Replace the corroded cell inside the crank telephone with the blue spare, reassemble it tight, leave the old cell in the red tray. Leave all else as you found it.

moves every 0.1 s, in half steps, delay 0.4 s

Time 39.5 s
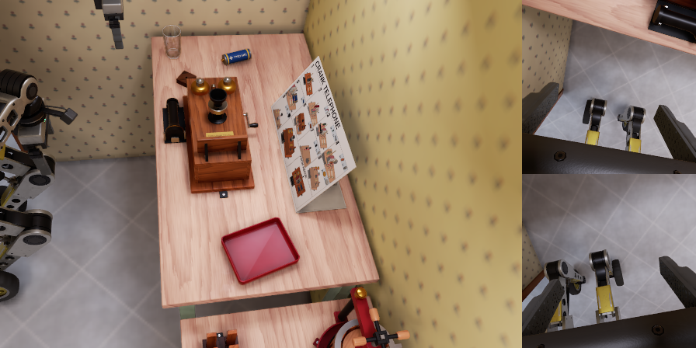C557 R396739408500600500519500402110e373696341 L423724502500600500519500402110e357681530

hold
R513502502 L497498499500520500500
R533502504 L492492494500548500460
R558504504 L489490493500566500460
R578506506 L487490494500572500480e496498506
R587508508 L487490494500574500500
R587506508 L487488492500574500500
R573504506e523496532 L489488491500572500500
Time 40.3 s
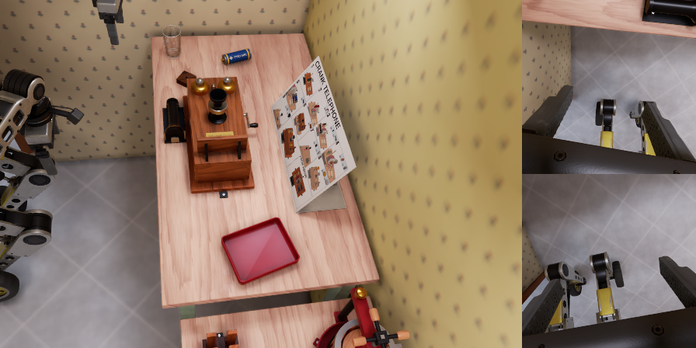C557 R403739409500600500519500402110e375696344 L422722501500600500489500401070e357682531

R554504506 L489490493500572500500
R533502504 L487490492500572500500
L487490494500572500500e497498503
R502500499 L487490494500574500500e496496501
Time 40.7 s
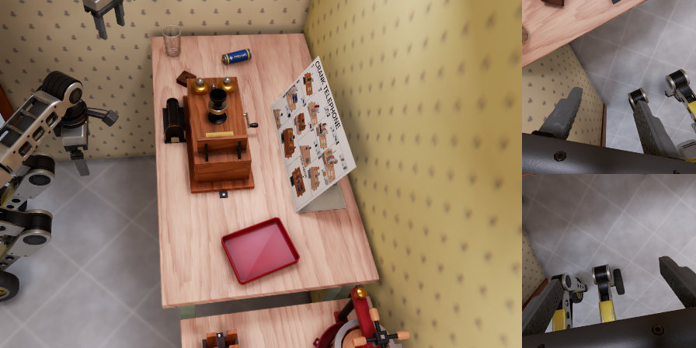C557 R420740411499600500519500402110e381696351 L419720500500600500439500421060e357682532

L487488492500574500500
L489490493500572500500
L489490493500572500500
L487490492502572499500e501500502
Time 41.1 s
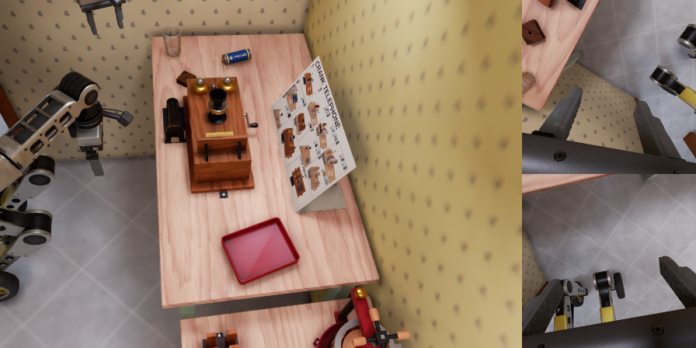C557 R424741411500600500519500402110e383696353 L416718498500600500406500465060e356682533

L487488492502574499500e498498501
L489488491500574500500
L489490493500572500500e498498501
L487490494501572502500e491486499
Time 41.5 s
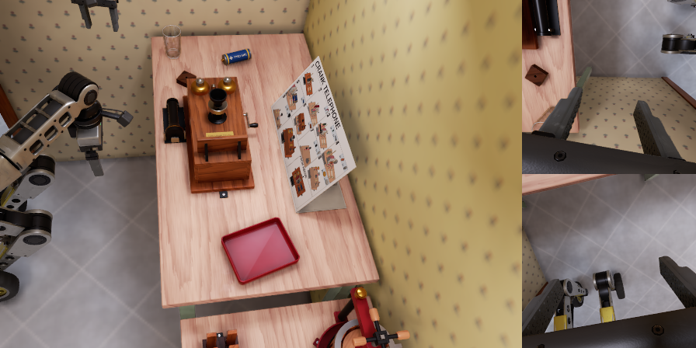C557 R424741411500600500519500402110e383696353 L414716497500600500402500518060e356683534

L487488492500572500500e493488498
R500500500 L489490491500572500500e493488498
L489490493500572500500e493488498
L490492495500554500500e496494499
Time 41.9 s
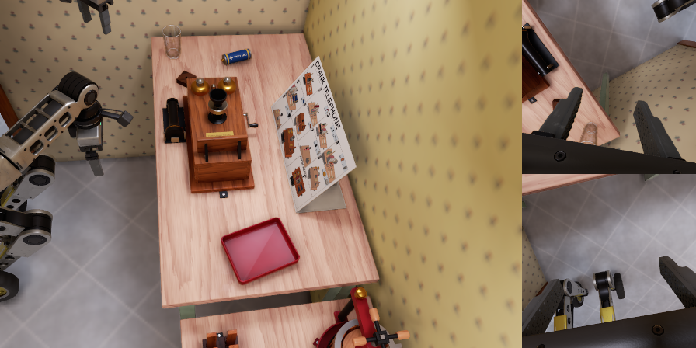C557 R424741411500600500519500402110e383696353 L411713495500600500426500567060e355682534

L495496497500524500500
hold
L500500500500500500500
hold
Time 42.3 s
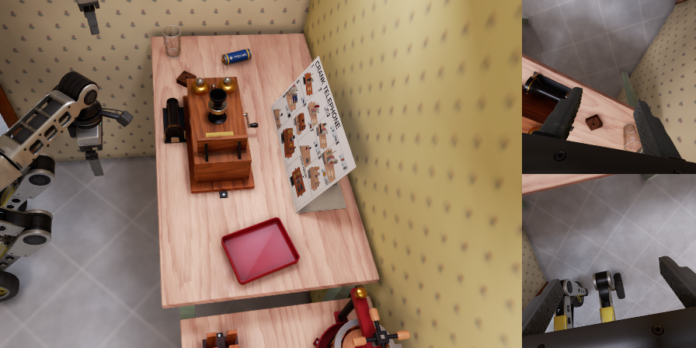C557 R424741411500600500519500402110e383696353 L409711493500600500466500594060e354680534

B501500497
B505500490
B510500479
B515500468
L501500497 B519499458
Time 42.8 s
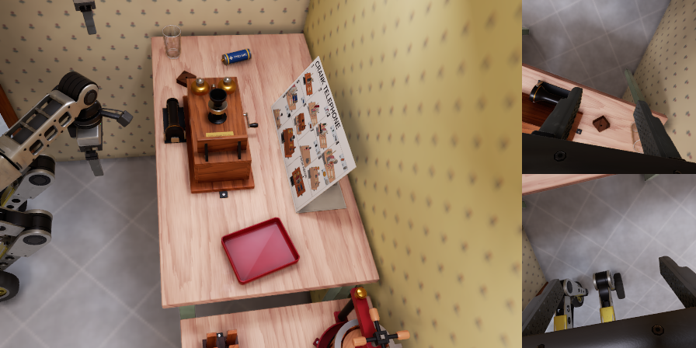C557 R424741411500600500519500402110e383696353 L409711493500600500469500595060e354680534

R499500498 L501500497 B523499450
B527498442
R499500498 B530498435
L501500497 B532498429
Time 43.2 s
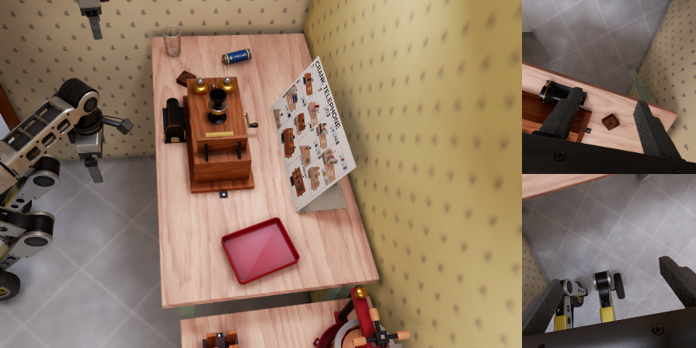C557 R426741403500600500512500401110e380696347 L417711486500600500476500597060e368680530

B534498425
B535497422
B536497421
B536497421
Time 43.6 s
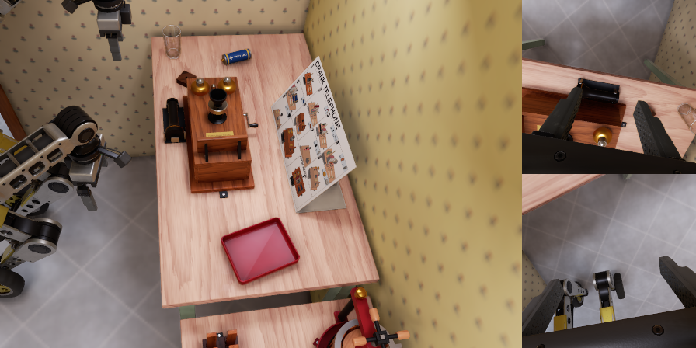C557 R429741382500600500493500400110e372696334 L435711465500600500494500600060e396680516

B535498422
B534498425
B532498430
B529498436
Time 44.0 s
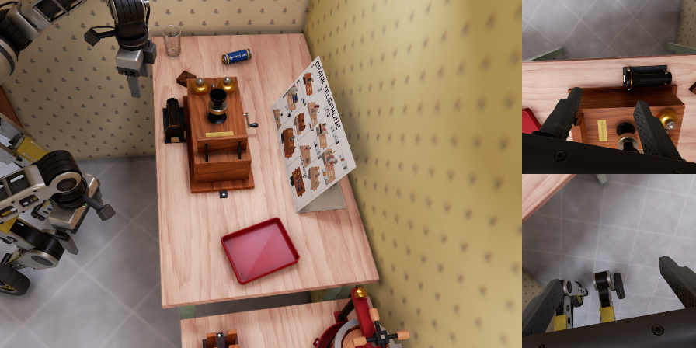C557 R426741354500600500470500405110e360696322 L451711434500600500517500598060e426680492

B526498443
B522499451
L501500502 B518499460
R501500502 B514500469
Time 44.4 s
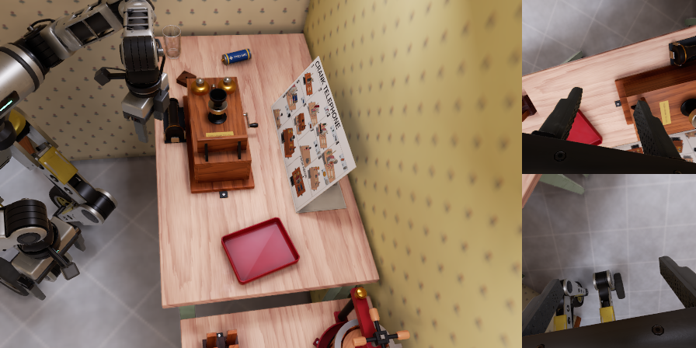C557 R418741330500600500450500413110e347697313 L460711402500600500539500592060e448680465

B509500479
L501500502 B504500490
R503498501 B503500502
B505500513
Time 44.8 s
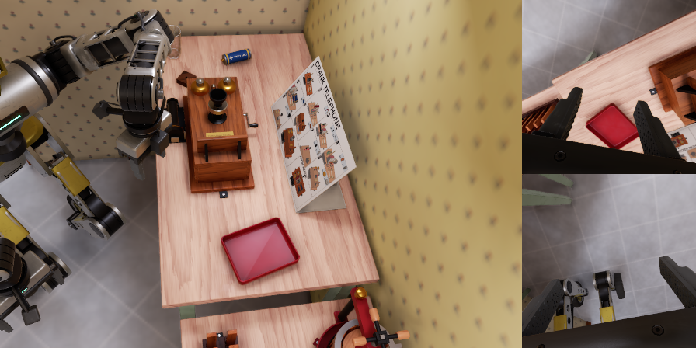C557 R410741316500600500438500421110e338697309 L462711381500600500551500586060e458680448

B511500523
R500502500 L503500501 B516501534
B521501544
R503500501 B525501552
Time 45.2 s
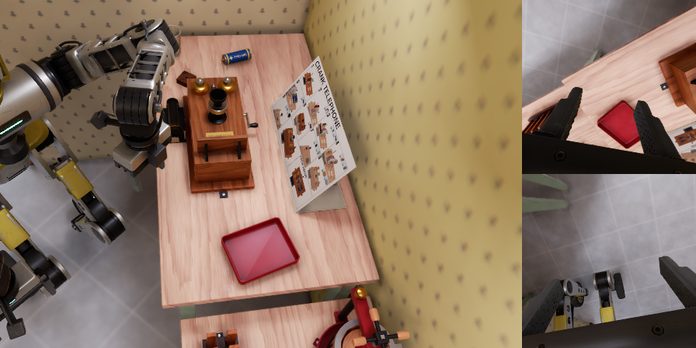C557 R410740314500600500437500423110e340696308 L462711378500600500553500585060e459680447

B529501560
L500502500 B532502567
L501502502 B534503572
R501500502 B535503576
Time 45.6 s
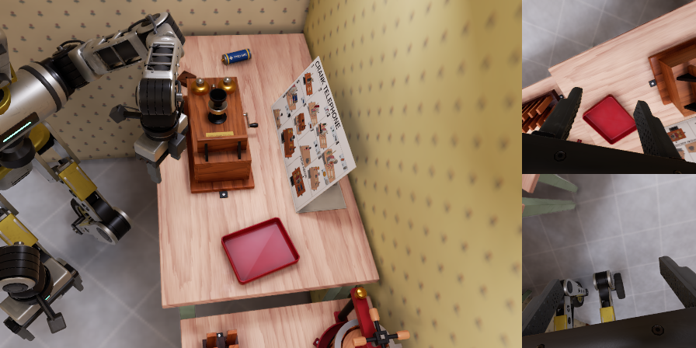C557 R428741316500600500446500416110e362696302 L474711386500600500543500590060e463680455

L501500502 B536502578
B537502579
B537503578
B535503576
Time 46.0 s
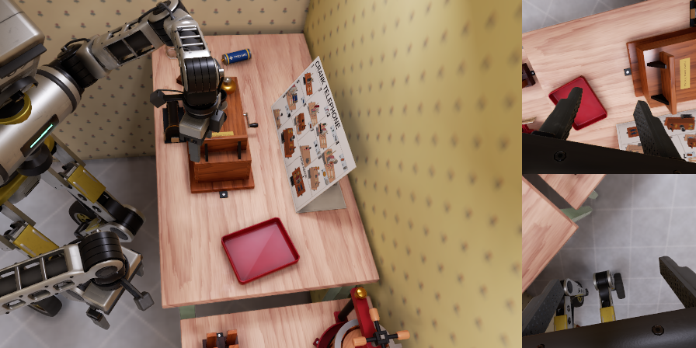C557 R462741326500600500464500407110e402696299 L492711404500600500524500597060e468680470

B533503572
B531502566
B528501559
B524501552
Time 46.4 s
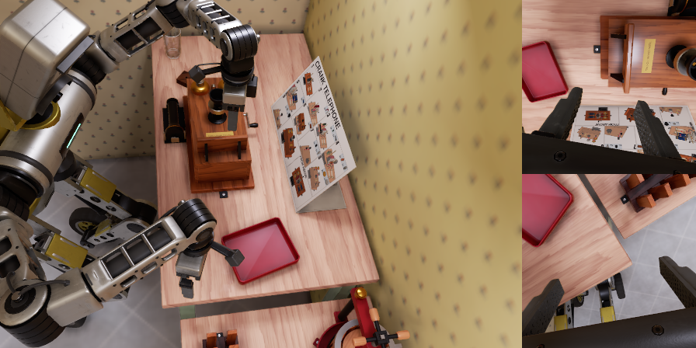C557 R497741346500600500487500401110e444696305 L508711428500600500500500600060e469680487

R499500498 L499498498 B520501543
B515501532
R499500498 B510500522
B505500511
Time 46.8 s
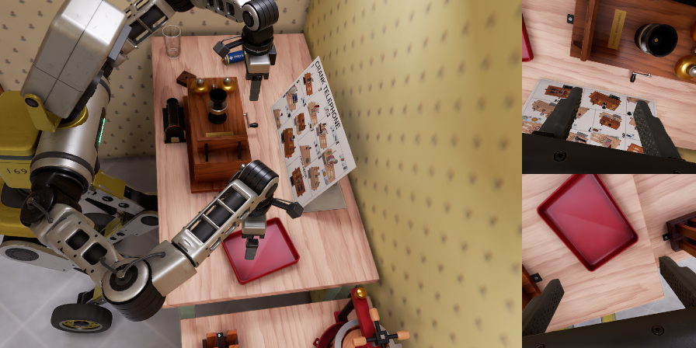C557 R522741367500600500507500400110e476696316 L516711451500600500481500598060e466680499

R499500498 L499500496
R499500498
hold
hold
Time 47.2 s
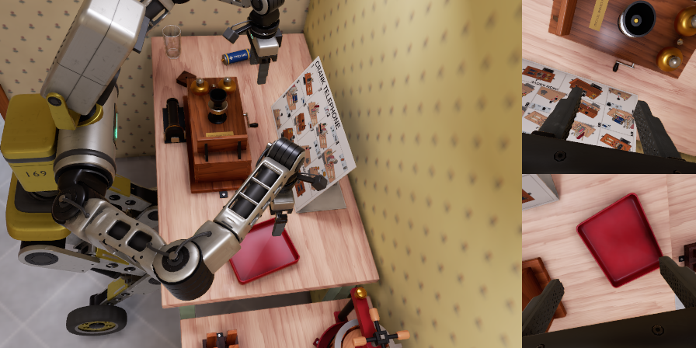C557 R531741379500600500516500401110e488696323 L518711461500600500472500596060e465680504

L497502503500502500482
L482510510500514500500
L465522522500526500500
L444534535500542500500
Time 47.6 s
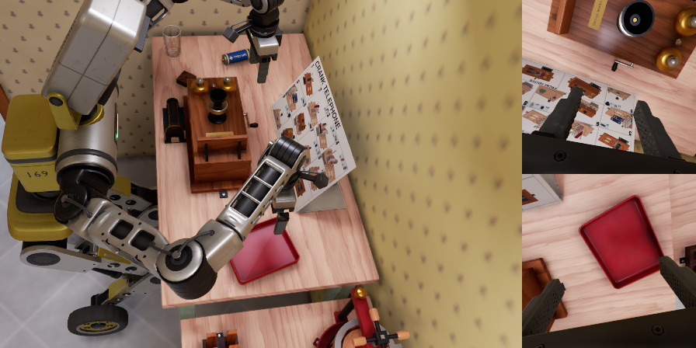C557 R531741379500600500516500401110e487697322 L518711461500600500472500596060e465680504

L430544544500552500500
L422548546500556500500e451534577
L422550546501558502500e448536572
L424550546501560502500e446542566
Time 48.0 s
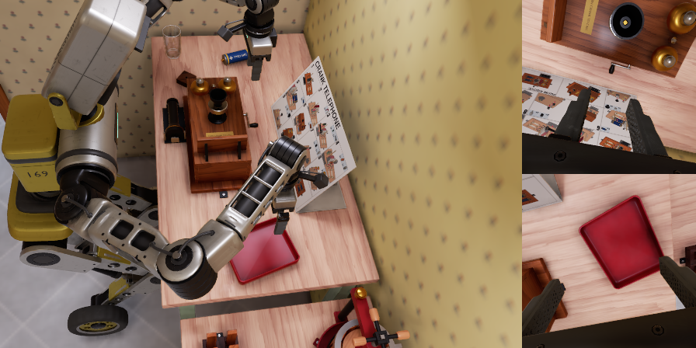C557 R531741379500600500516500401110e488697322 L513714464500600500485500599042e461683513

L427552547499558503500e444548560
L430556544499556503500e442550555
L436556537501552502500e445544545
L454550527501542502500
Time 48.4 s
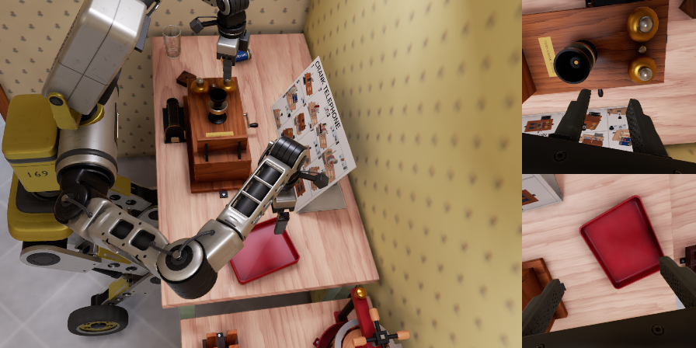C557 R531741379500600500516500401110e488696322 L496725474501600500528499596042e450692529

L474538517500530500500
L490522508500516500500
L496506501
hold
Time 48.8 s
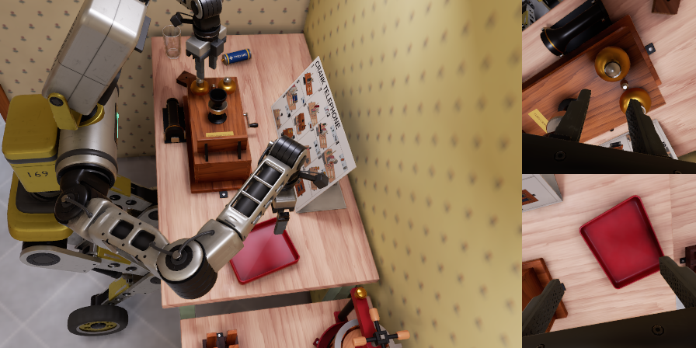C557 R531741379500600500516500401110e488696322 L482737483500600500564500577042e438701539

hold
L500514500
L501528502
L501534502
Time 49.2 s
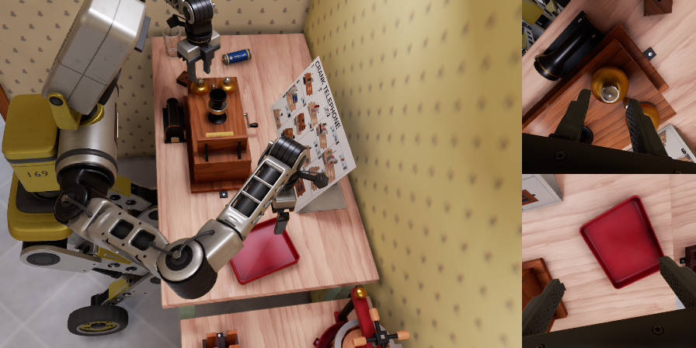C557 R531741379500600500516500401110e488697322 L479741484500600500571500570042e437703540

L500530500
L500522500
L500510500
L500504500
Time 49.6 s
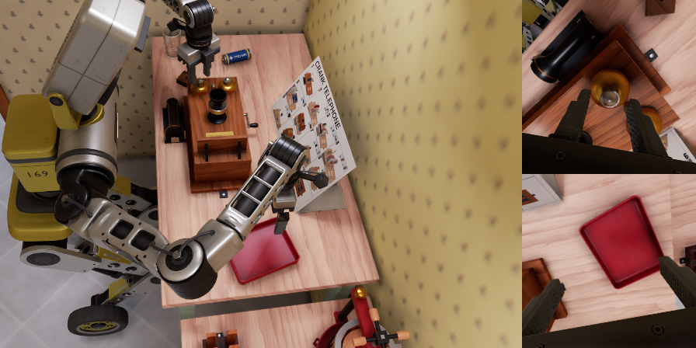C557 R531741379500600500516500401110e488697322 L480745485500600500571500570042e436705541

hold
L500500500500500500460
L500500500500500500460
L500500500500500500470
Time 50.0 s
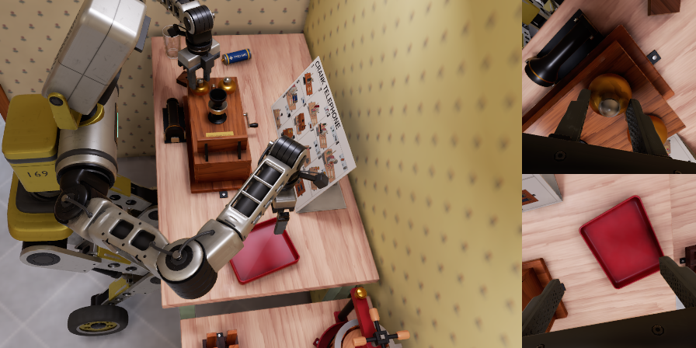C557 R531741379500600500516500401110e488696322 L479748484500600500571500570042e436707541

hold
hold
hold
L500500500500454500500
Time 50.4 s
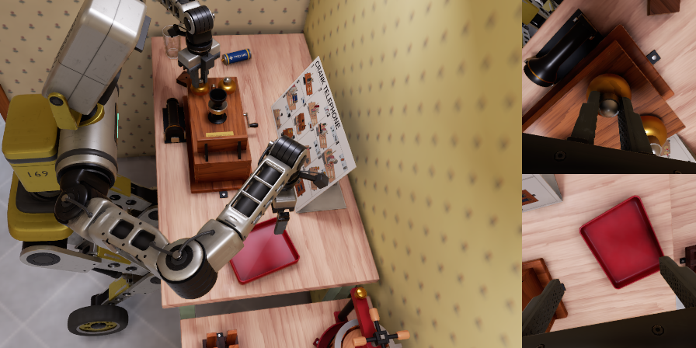C557 R531741379500600500516500401110e488696322 L480749485500600500571500570022e436707541

L500500500500406500500e497492499
L500500500500390500500
L500500500500390500500
L500500500500388500500e497486497
L500500500500388500500
L500500500500388500500
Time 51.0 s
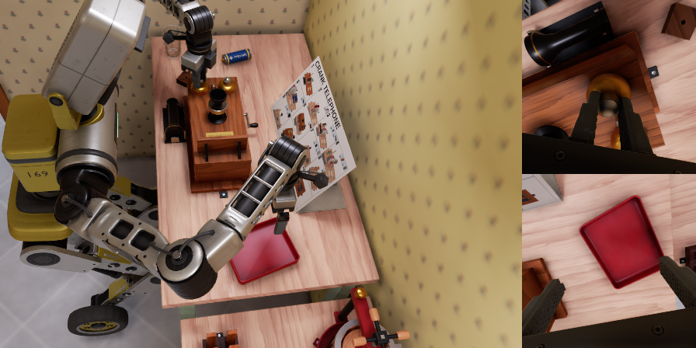C557 R531741379500600500516500401110e488697322 L480749485500600500525500597022e436706541

L500500500500388500500
L501500502500388500500e497488497
L501500502500388500500
L499500503500388500500
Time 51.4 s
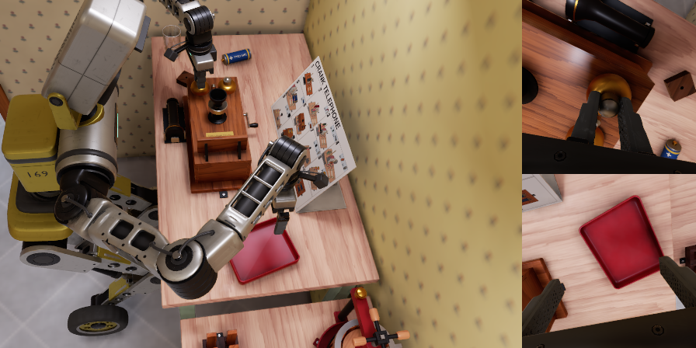C557 R531741379500600500516500401110e488697322 L480749484500600500445500583022e435704540

L499500503500388500500
L499500503502390499500e497488497
L499500503502390499500
L499500503500388500500
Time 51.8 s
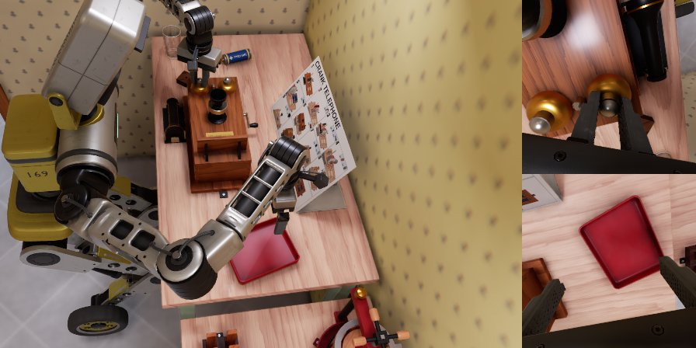C557 R531741379500600500516500401110e488696322 L480748484500600500401500515022e435702540

L498500501500388500500e495488497
L496500501500388500500
L496500501501388502500
L496500501501388502500e495488497
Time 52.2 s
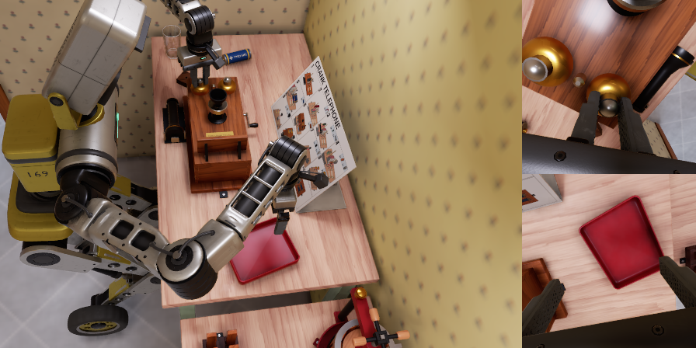C557 R531741379500600500516500401110e488697322 L480748484500600500422500437022e434700540

L496500501501388502500
L496500501500390500500
L496500499500390500500
L497500499501388502500e495486497
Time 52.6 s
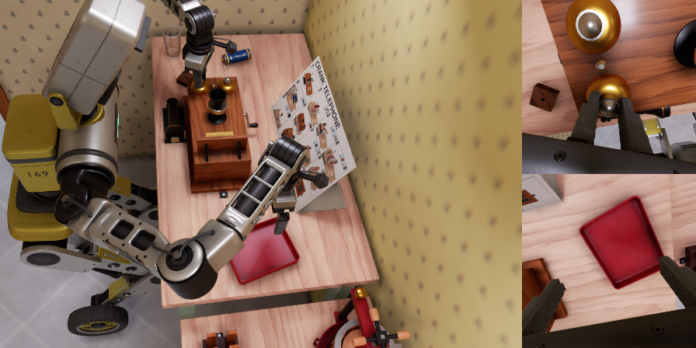C557 R531741379500600500516500401110e488697322 L480748485500600500495500400022e433698539

L497500499500388500500
L497500499500388500500
L497500499500390500500e494486496
L497500499500390500500
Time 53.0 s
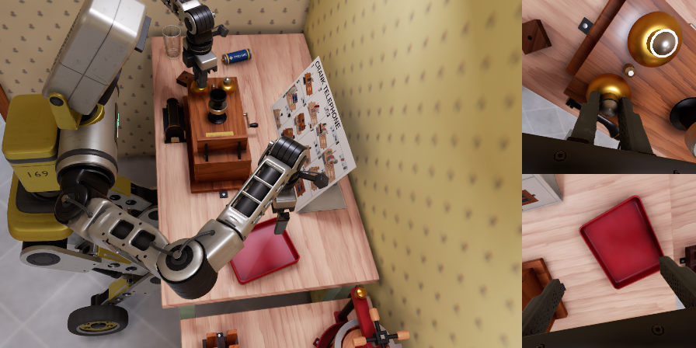C557 R531741379500600500516500401110e488697322 L480748485500600500570500429022e432696539

L497500499500394500500
L497500499500422500500e495488497
L499500498500456500513
L499500498500482500500
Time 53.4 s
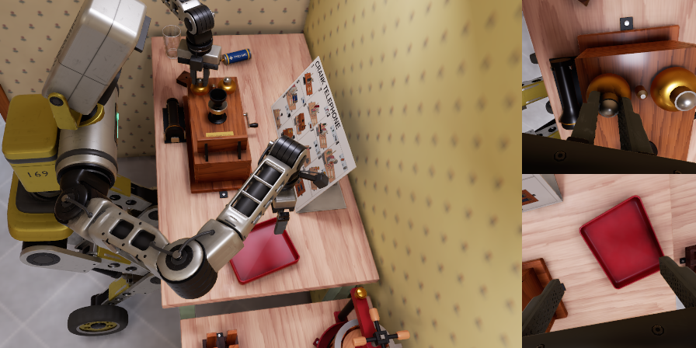C557 R531741379500600500516500401110e488697322 L480748485500600500600500504022e431693538

hold
hold
L500500500500508500500
L500500500500546500500
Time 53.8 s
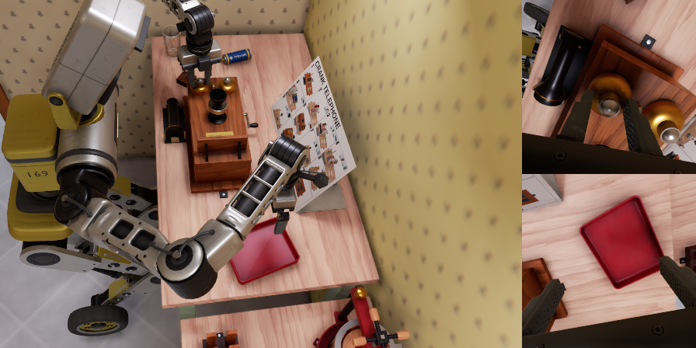C557 R531741379500600500516500401110e488696322 L480748485500600500590500543035e431691537

L500500500500588500500
L500500500500608500500e503510503
L500500500498610501500
L500500500498610501500
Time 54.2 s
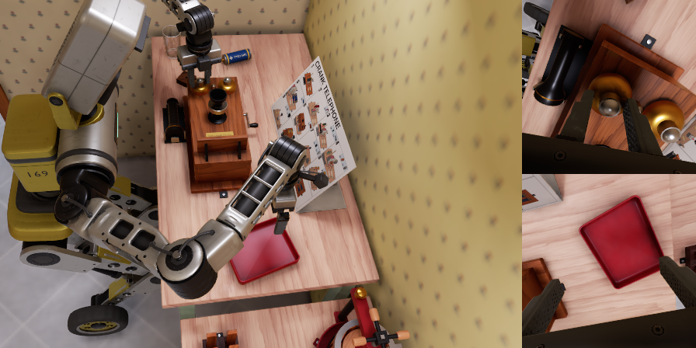C557 R531741379500600500516500401110e488696322 L480748484500600500596500529035e431692538

L501500502500612500500e505510503
L500500500500612500500
L500500500500612500500
L500502500500610500500e504510501
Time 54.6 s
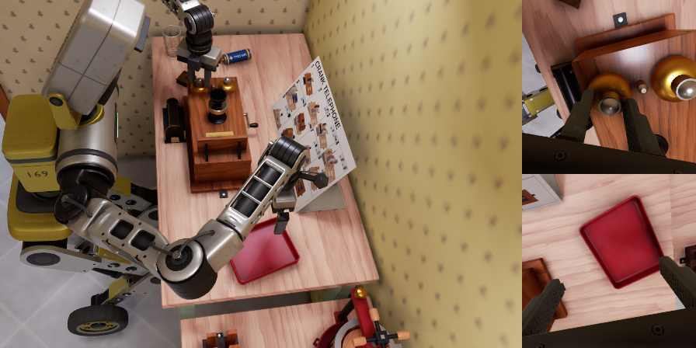C557 R531741379500600500516500401110e488697322 L480748484500600500587500451035e432695539

L500500500500610500500
L500498500500612500500
L500500500500612500500e504506501
L500502500500612500500
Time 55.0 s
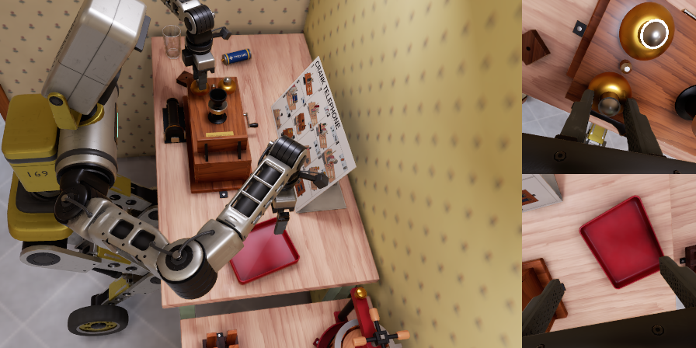C557 R531741379500600500516500401110e488697322 L480748485499600500522500402035e433697539

L500500500500612500500
L500500500500610500500
L500500500500610500500e503504501
L498500501500612500500
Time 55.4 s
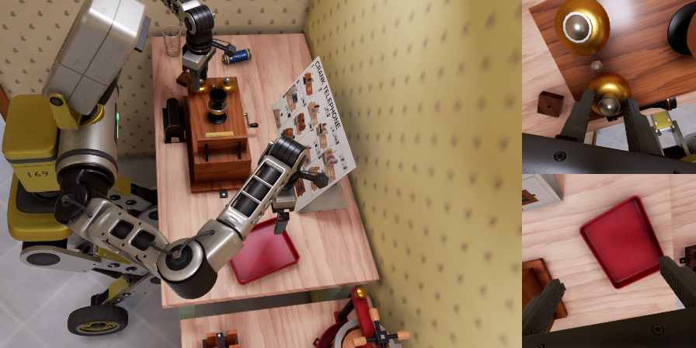C557 R531741379500600500516500401110e488697322 L480748484500600500442500418035e434699540

L500500500500612500500
L500500500500612500500
L500500500500610500500e502504499
L500500500500610500500
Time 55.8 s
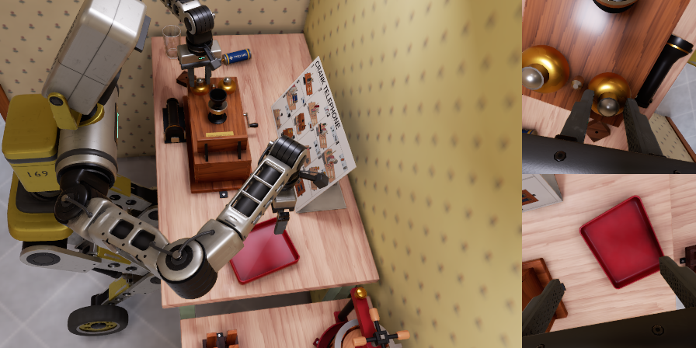C557 R531741379500600500516500401110e488696322 L479748484500600500401500488035e434701540

L500500500500612500500
L500500500500612500500e503508501
L500500500500612500500
L500500500500612500500
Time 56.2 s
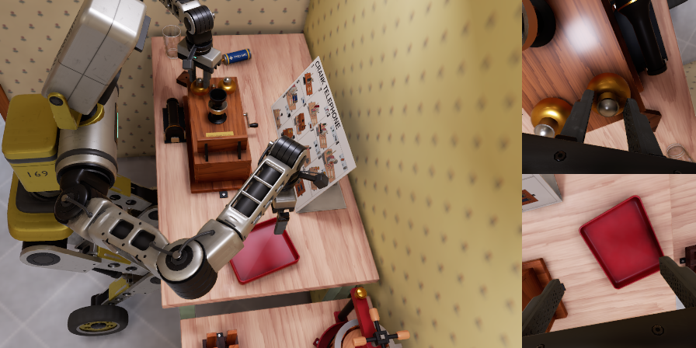C557 R531741379500600500516500401110e488697322 L479748484500600500424500565035e435703540

L500502500500610500500e501506502
L500500500500610500500
L500500500500606500500
L500500500500578500500
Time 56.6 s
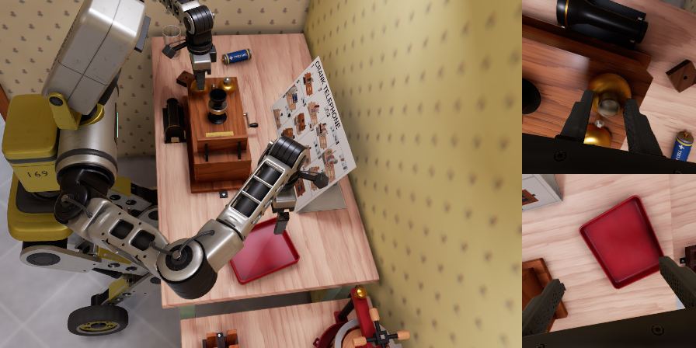C557 R531741379500600500516500401110e488696322 L479748485500600500497500600035e436705541

L500500500500544500465
L500500500500520500500
hold
hold
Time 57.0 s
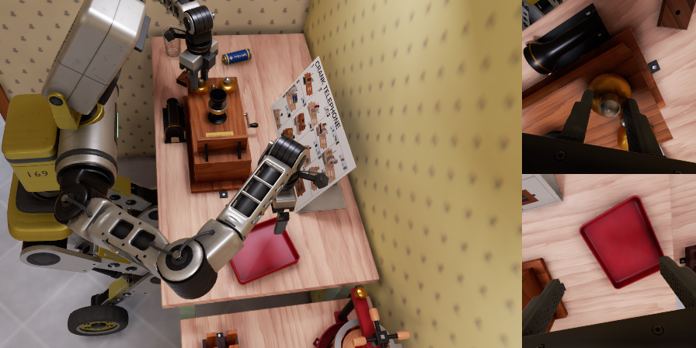C557 R531741379500600500516500401110e488696322 L479748485500600500564500577035e436707541

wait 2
L500500500500454500500e496490499
L500500500500408500500
L500500500500390500500
L500500500500390500500e496488499
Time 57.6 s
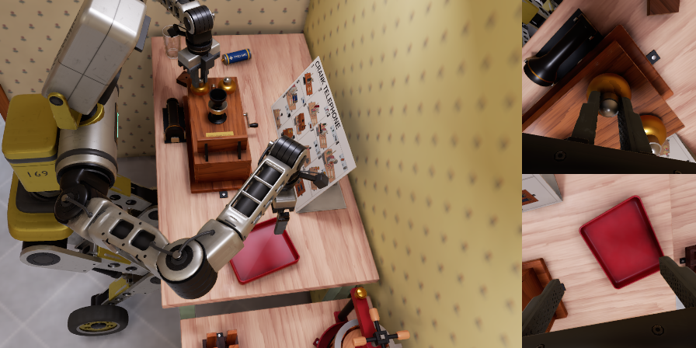C557 R531741379500600500516500401110e488696322 L480748485500600500571500571022e437707541

L500500500500388500500
L500500500500388500500
L500500500500388500500
L500500500500388500500e496490499
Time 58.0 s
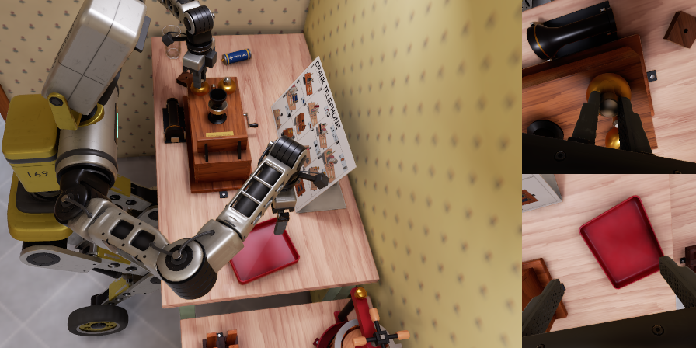C557 R531741379500600500516500401110e488696322 L480748485500600500514500599021e436705541

L500500500500388500500
L499500503500388500500
L499500503502390499500e496490499
L499500503502390499500
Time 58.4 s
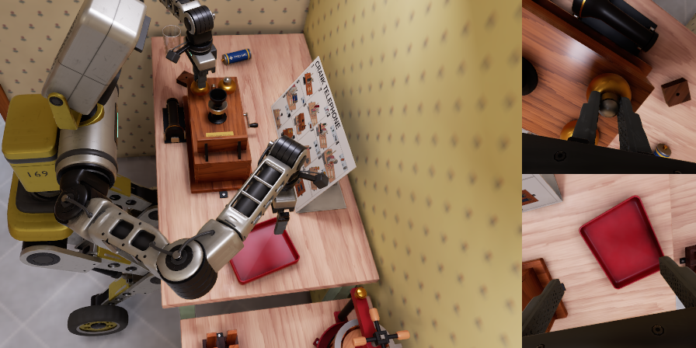C557 R531741379500600500516500401110e488696322 L480748484500600500436500577021e435703540

L498500501502388499500
L498500501502388499500e497488497
L498500501500388500500
L498500501500388500500
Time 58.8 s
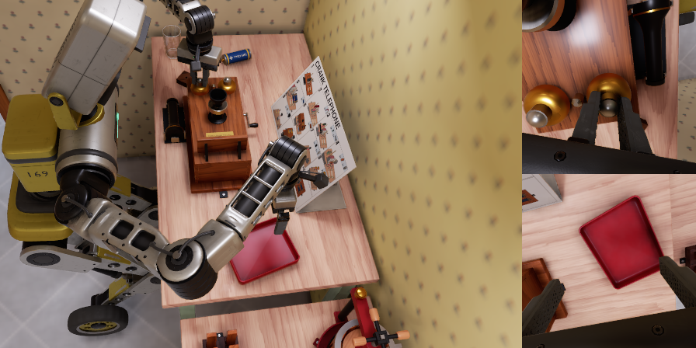C557 R531741379500600500516500401110e488696322 L480748484500600500400500505021e435701540

L498500501500388500500e495490497
L498500501500388500500
L496500501500390500500
L496500501500390500500e493490498
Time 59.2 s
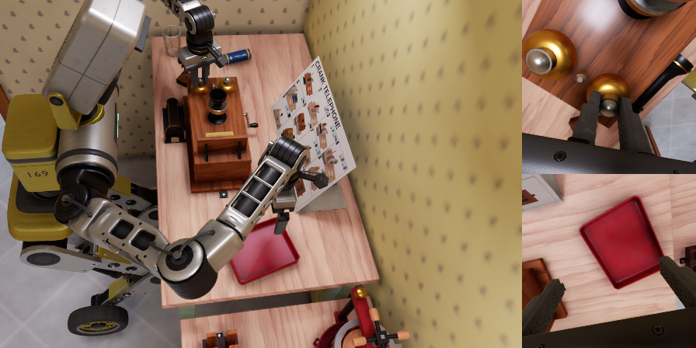C557 R531741379500600500516500401110e488696322 L480748484500600500430500429021e434700540

L498500501500388500500
L497500499500388500500
L497500499501390502500e495486497
L497500499501390502500
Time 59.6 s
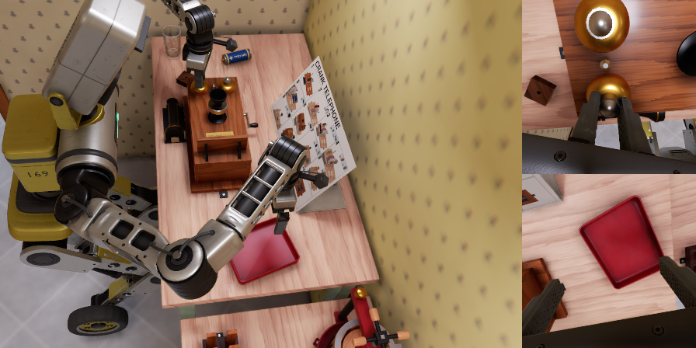C557 R531741379500600500516500401110e488697322 L480748485500600500505500400021e433697539

L497500499500388500500
L497500499500388500500e494486496
L497500499500388500500
L497500499500394500500
